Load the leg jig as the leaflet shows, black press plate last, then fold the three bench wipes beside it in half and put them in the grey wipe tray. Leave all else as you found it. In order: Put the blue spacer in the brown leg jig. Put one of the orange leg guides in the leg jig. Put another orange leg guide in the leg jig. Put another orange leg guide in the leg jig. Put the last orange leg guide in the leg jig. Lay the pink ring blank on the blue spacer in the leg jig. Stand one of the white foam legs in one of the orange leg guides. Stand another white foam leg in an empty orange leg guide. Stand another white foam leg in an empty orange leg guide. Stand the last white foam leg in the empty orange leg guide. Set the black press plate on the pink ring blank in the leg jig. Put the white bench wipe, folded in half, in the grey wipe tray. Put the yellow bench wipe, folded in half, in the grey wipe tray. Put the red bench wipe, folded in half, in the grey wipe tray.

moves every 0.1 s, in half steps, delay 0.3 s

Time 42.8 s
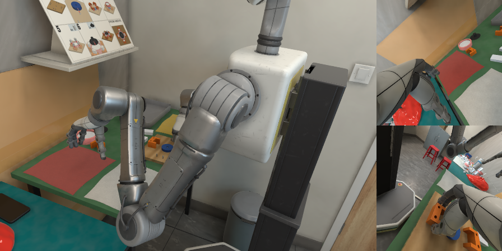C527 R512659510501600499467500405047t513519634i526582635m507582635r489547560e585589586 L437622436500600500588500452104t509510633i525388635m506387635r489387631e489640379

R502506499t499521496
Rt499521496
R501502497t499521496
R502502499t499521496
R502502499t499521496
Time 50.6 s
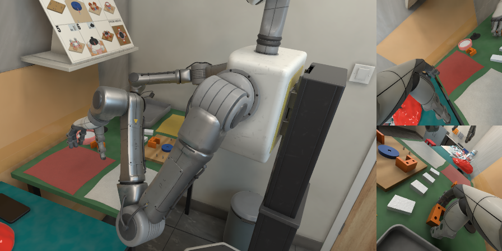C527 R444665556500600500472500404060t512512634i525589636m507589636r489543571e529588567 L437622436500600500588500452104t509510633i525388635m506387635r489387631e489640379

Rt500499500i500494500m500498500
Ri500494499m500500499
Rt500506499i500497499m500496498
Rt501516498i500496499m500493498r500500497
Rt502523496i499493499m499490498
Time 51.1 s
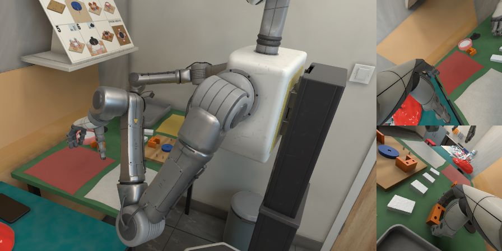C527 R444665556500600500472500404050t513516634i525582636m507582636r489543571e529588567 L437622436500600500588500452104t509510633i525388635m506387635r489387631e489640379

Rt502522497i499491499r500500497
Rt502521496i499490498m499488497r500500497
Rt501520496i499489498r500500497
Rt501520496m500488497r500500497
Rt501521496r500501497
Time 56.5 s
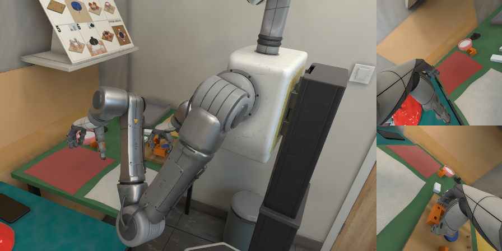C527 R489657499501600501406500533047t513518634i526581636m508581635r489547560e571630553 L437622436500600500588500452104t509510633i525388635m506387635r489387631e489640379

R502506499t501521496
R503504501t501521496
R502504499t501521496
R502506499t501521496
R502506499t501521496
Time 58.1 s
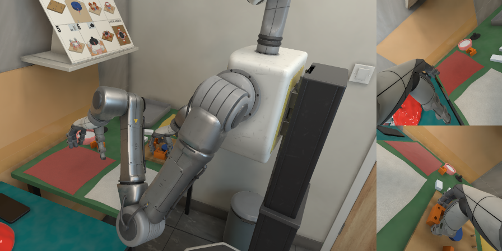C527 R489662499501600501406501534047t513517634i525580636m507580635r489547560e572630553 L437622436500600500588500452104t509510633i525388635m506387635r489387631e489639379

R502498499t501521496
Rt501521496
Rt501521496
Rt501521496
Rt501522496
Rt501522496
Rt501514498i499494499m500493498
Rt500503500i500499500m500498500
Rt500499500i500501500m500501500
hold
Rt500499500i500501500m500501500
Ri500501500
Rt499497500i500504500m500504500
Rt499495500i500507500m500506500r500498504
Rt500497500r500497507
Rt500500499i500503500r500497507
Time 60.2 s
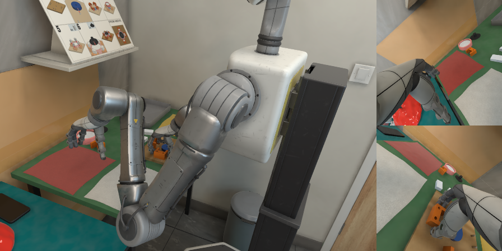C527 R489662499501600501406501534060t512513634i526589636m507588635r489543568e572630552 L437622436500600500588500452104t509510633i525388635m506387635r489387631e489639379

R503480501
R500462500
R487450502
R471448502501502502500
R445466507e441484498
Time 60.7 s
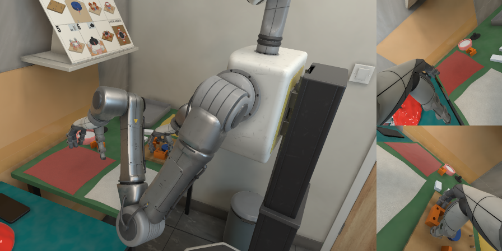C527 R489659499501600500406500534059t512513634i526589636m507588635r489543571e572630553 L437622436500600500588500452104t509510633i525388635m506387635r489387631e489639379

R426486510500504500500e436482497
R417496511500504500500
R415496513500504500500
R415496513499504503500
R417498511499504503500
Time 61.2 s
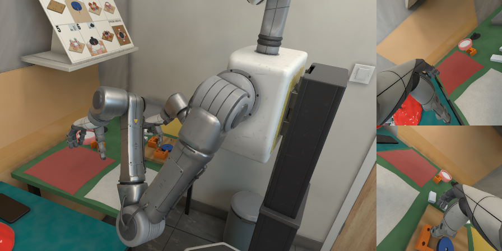C527 R475651501501600501407500536059t512513634i526589636m507588635r489543571e560627552 L437622436500600500588500452104t509510633i525388635m506387635r489387631e489639379

R416500514499504503500e444478487
R416498514501506502500e444474487
R415498513e443474482
R415498513501504504500e446476480
R415498513501504504500e447476477
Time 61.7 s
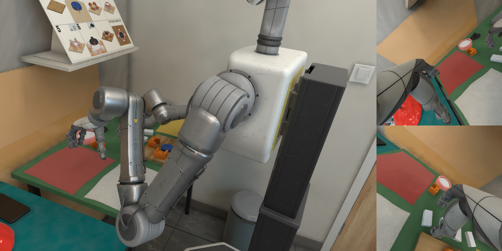C527 R452651505501600500408501540059t512513634i526589636m507588635r489543571e544622548 L437622435500600500588500452104t509510633i525388635m506387635r489387631e489640379

R418498513499504503500e446472476
R418500513499504503500e446470473
R421504514499504503500e449472469
R440518511501504504500e464484471
R462532508
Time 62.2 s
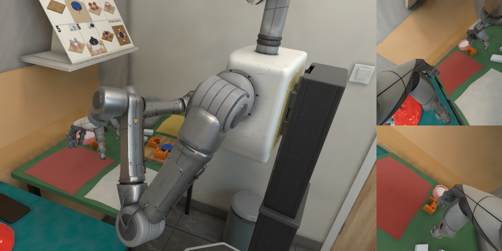C527 R428651508501600500410501543059t512513634i526589636m507588635r489543571e528615542 L437622435500600500588500452104t509510633i525388635m506387635r489387631e489639379

R483536504
R497530502
R504518502
hold
hold
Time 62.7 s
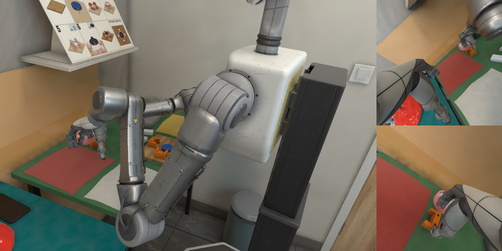C527 R416657509500600500411500545059t512513634i526589636m507588635r489543571e520611535 L437622435500600500588500452104t509510633i525388635m506387635r489387631e489639379

R503498501500500500500
hold
R502502499
R503506501
R503508501
R501508502
R503508501
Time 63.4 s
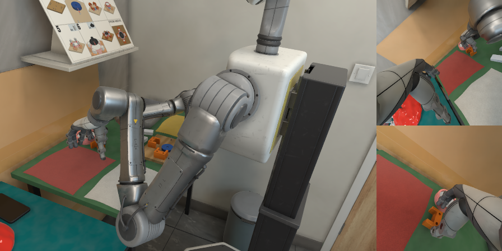C527 R416659510500600500411499545059t512513634i526589636m507588635r489543571e520612535 L437622435500600500588500452104t509510633i525388635m506387635r489387631e489639379

R503508501
R503508501
R503508501
R503510501
R503512501
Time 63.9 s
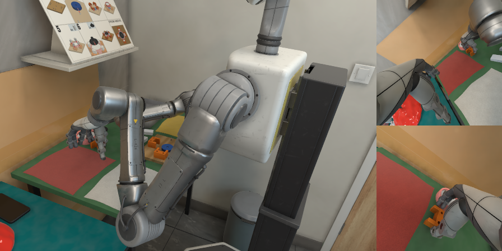C527 R416662510500600500411499545059t512513634i526589636m507588635r489543571e521613534 L437622435500600500588500452104t509510633i525388635m506387635r489387631e489639379

hold
R503498501m499501501
hold
hold
hold
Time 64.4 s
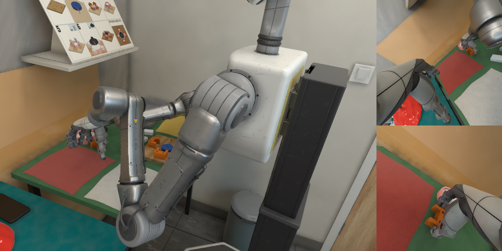C527 R415663510499600501411498545059t512513634i526589636m507589635r489543571e521614533 L437622435500600500588500452104t509510633i525388635m506387635r489387631e489639379

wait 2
Rt500502500i500498500m501496500
Rt501505500i500495500m501494500
hold
Rt501504500i500495500m500494500
Rt500499500i500494500m500494500
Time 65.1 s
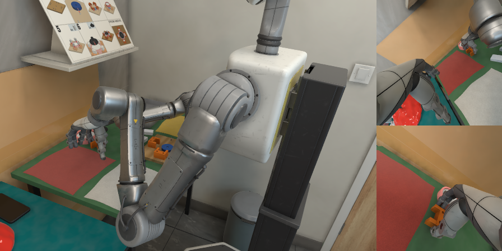C527 R415663510499600501411499545059t512514634i526588636m506589636r489543571e521614533 L437622435500600500588500452104t509510633i525388635m506387635r489387631e489639379

Ri500494500m500499500
Rt500504500i500499500m500498499
Rt501514498i500498499m499496498r500500498
Rt502522496i499494498m499491497r500500497
Rt502522496i499491498m499490497r500500497
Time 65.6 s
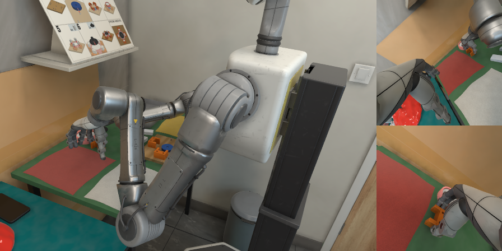C527 R415663510500600500411499545050t513515634i526581636m507581636r489543571e521614533 L437622435500600500588500452104t509510633i525388635m506387635r489387631e489639379

Rt501521496i499489498m500487497r500500497
Rt501520496r500500497
Rt501520496r500500497
Rt501521496r500500497
Rt501521496r500501497
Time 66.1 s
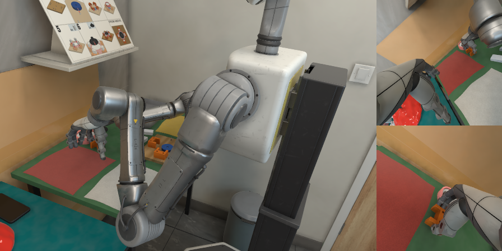C527 R415663510500600500411499545047t513519634i526582635m507582635r489543568e521614533 L437622435500600500588500452104t509510633i525388635m506387635r489387631e489639379

Rt501521496r500501497
Rt501521496
Rt501521496r500501498
Rt501521496
R504498502t501521496r500501499
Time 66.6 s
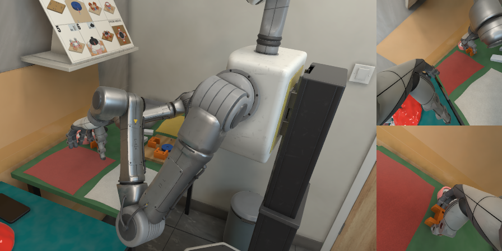C527 R415663510500600500411499545047t513518634i526581635m507581636r489544563e521614533 L437622435500600500588500452104t509510633i525388635m506387635r489387631e489639379

Rt501521496r500501499
Rt501521496
Rt501521496
Rt501521496
R503496501t501521496
R503480501t501521496
R503460501t501521496
R507442503t501521496
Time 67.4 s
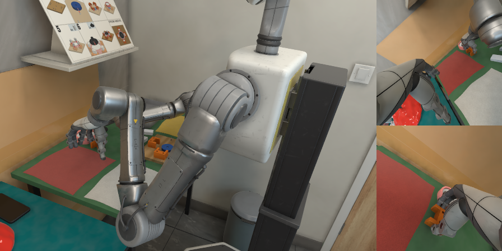C527 R416663510499600500411499545047t513518634i526581635m507581636r489546560e521614534 L437622435500600500588500452104t509510633i525388635m506387635r489387631e489639379

R515430505t501521496
R540440510500498500500t501521496
R569462517t501521496e541506548
R587484524499496498500t501521496
R593494525501496497500t501521496
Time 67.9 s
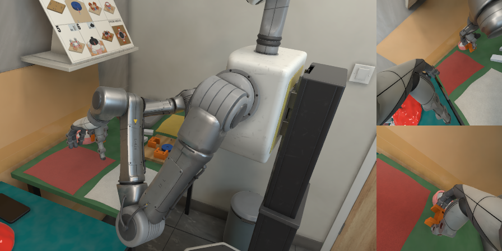C527 R417652510499600500411499545047t513518634i526581635m507581636r489546560e521612537 L437622435500600500588500452104t509510633i525388635m506387635r489387631e489639379

R593500525501496497500t501521496
R592500524501496497500t501521496
R594500523499494498500t501521496
R595500524t501521496e576508543
R595500524501496497500t501521496
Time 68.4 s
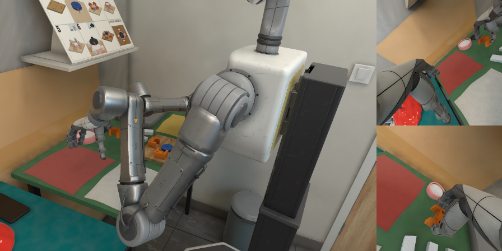C527 R438647516499600501409499542047t513518634i526581635m507581636r489546560e537616550 L437622436500600500588500452104t509510633i525388635m506387635r489387631e489639379

R595500524501496497500t501521496
R592500524499496498500t501521496
R592500524499496498500t501521496
R595500524501496497500t501521496
R595500524501496497500t501521496e590482535
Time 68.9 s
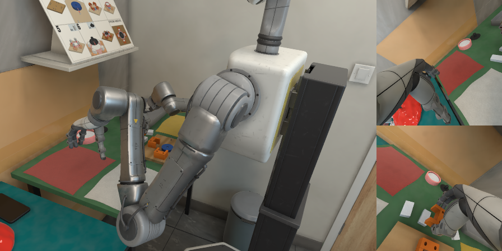C527 R463647522499600501408499538047t513518634i526581635m507581636r489546560e559619560 L437622436500600500588500452104t509510633i525388635m506387635r489387631e489639379

R594500523499494498500t501521496
R591502522t501521496
R577512519501496497500t501521496
R559524514t501521496
R533530507t501521496
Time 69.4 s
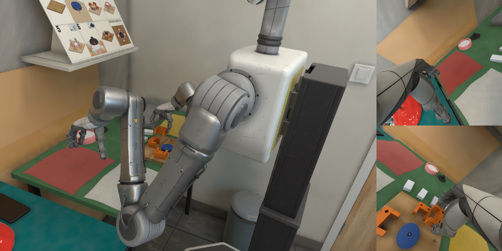C527 R488647529499600500406499534047t513518634i526581635m507581636r489546560e584617569 L437622436500600500588500452104t509510633i525388635m506387635r489387631e489639379

R513532501t501521496
R503522498t501521496
Rt501521496
Rt501521496
R502498499t501521496
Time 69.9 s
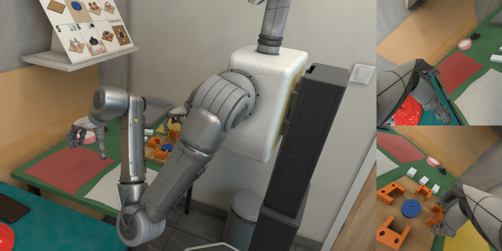C527 R501654532500600501405500533047t513518634i526581635m507581636r489546560e600614569 L437622436500600500588500452104t509510633i525388635m506387635r489387631e489639379

Rt501521496
Rt501521496
Rt501521496
Rt501521496
Rt501521496
Rt500521496
Rt500521496
R499498496t500521496
Rt500521496
Rt500521496
R500498500t500521496
Rt500521496
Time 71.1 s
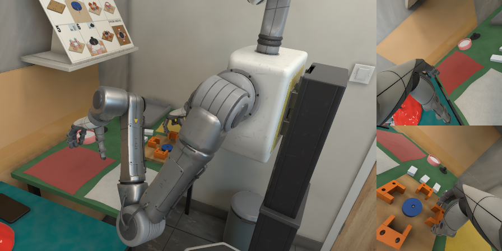C527 R501655532500600501405500533047t513518634i526581635m507581636r489546560e600615569 L437622436500600500588500452104t509510633i525388635m506387635r489387631e489639379

Rt500521496
R502500499t500521496
R500504500t500521496
R500506500t500521496
R500504500t500521496
R502504499t500521496
R502506499t500521496
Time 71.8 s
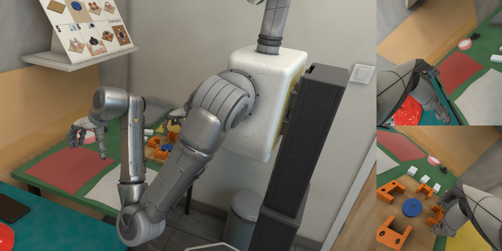C527 R501655532500600501405500533047t513518634i526581635m507581636r489546560e600615569 L437622436500600500588500452104t509510633i525388635m506387635r489387631e489639379

R502506499t500521496
R502504499t500521496
R502504499t500521496
R502506499t500521496
R502506499t500521496
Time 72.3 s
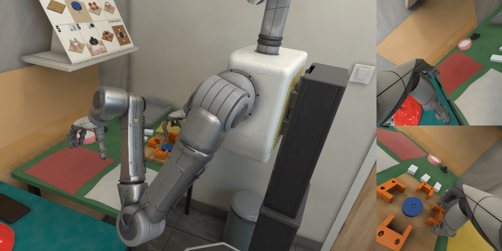C527 R500657532500600501405500533047t513518634i526581635m507581636r489546560e601616568 L437622436500600500588500452104t509510633i525388635m506387635r489387631e489639379

R502504499t500521496
R502504499t500521496
R501504497t500521496
R501502497t500521496
R502502499t500521496
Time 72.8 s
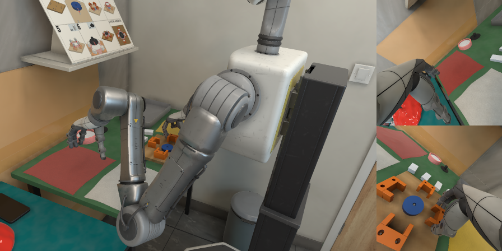C527 R501659532500600501405500533047t513518634i526581635m507581636r489546560e601616568 L437622436500600500588500452104t509510633i525388635m506387635r489387631e489639379

Rt500521496
R502502499t500521496
R500504500t500521496
Rt500521496
R502498499t500521496m500489497
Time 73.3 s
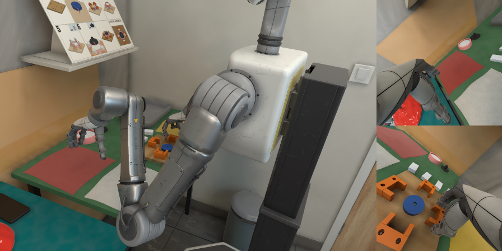C527 R500660532500600501405500533047t513518634i526581635m507581636r489546560e602617567 L437622436500600500588500452104t509510633i525388635m506387635r489387631e489639379

Rt500521496
Rt500521496
Rt500521496
Rt500521496
Rt500522496
Rt500516497i499493499m499491497
Rt500506500i500498500m500497500
Rt500499500i500501500m500501500
hold
Ri500501500m500501500
Rt500499500i500501500m500501500
Rt500498500i500503500m500503500
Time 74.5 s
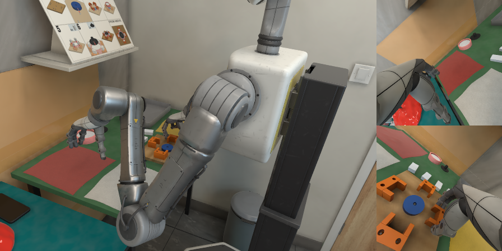C527 R500660532500600501405500533050t513516634i526582635m507582636r489546560e602617567 L437622436500600500588500452104t509510633i525388635m506387635r489387631e489639379

Rt499495500i500505500m500507500r500499503
Rt499496500i500505500m500506500r500498506
Rt500499500m499503500r500498508
Rr500498507
Rr500499505
Rr500500503
hold
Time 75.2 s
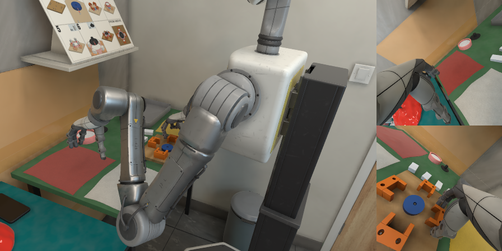C527 R501660532500600501405500533061t512512634i526588635m507589636r489544566e602617567 L437622436500600500588500452104t509510633i525388635m506387635r489387631e489639379

hold
R502480499t500497500i500504500m500503500
R497460499500498500500t499494500i500507500m500507500
R479452497500494500500t498491500i500510500m500510500
R457458492500488500500t498489500i499511500m500511500
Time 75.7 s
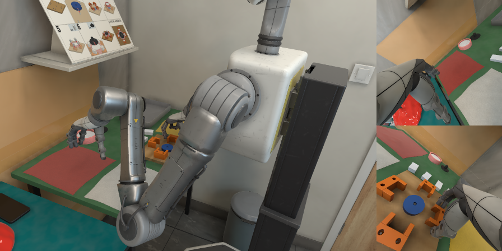C527 R501660532500600501406500533060t512513634i526588635m507589636r489544571e602617567 L437622436500600500588500452104t509510633i525388635m506387635r489387631e489639379

R431474490500482500500t498489500i499511500m500511500
R415490491500478500500t498489499i500510500m500511499
R410498490498476501500t499490499i500507500m500510499
R409498488498476501500e418484506
R409498488499476503500i500503499m500503500e417480504
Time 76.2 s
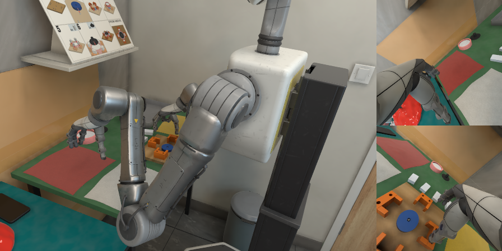C527 R489650531500600501403500522091t510498634i525605635m507605636r489544571e591614571 L437622436500600500588500452104t509510633i525388635m506387635r489387631e489639379

R409500488499476503500
R410500490499476503500
R410500490499476503500i500501500
R410500490499476503500
R408500491499476503500
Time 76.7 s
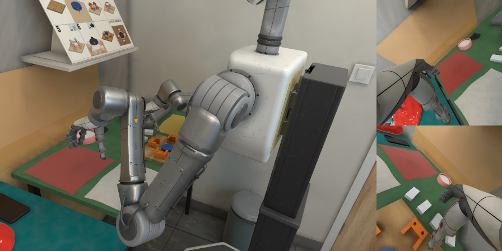C527 R464651528501600500400501500104t509490633i526612635m507613635r489544571e568610572 L437622436500600500588500452104t509510633i525388635m506387635r489387631e489639379

R408500491499478503500
R409500492499480503500
R409500495501486502500
R409502500501494502500
R410502501
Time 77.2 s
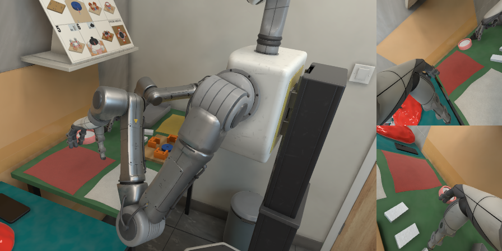C527 R438651526500600500403500478104t509490633i526612635m507613635r489544571e546603568 L437622436500600500588500452104t509510633i525388635m506387635r489387631e489639379

R410504501499500503500
R408504502
R411504503
R423506503
R437512503
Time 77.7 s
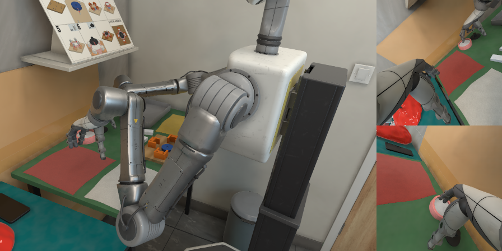C527 R413653526501600499404500473104t509490633i526612635m507613635r489544571e524597557 L437622436500600500588500452104t509510633i525388635m506387635r489387631e489639379

R465520501
R488524500
R501518502
hold
hold
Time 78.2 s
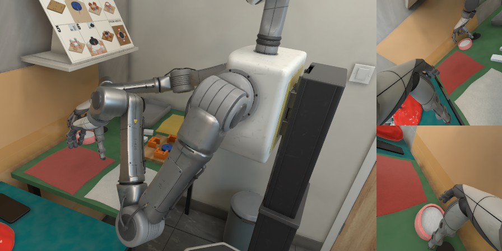C527 R396656526500600499404500473104t509490633i526612635m507613635r489544571e507590539 L437622435500600500588500452104t509510633i525388635m506387635r489387631e489639379

hold
hold
hold
R506496501
R507496503
hold
